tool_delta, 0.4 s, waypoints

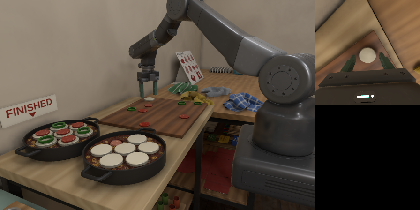R -51 273 1116, 0 100 0, 82 0 58, 71. Base. Camera 320, 0 29 96, 100 1 0

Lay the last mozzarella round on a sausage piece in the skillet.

R500499519500500500497 B500500500
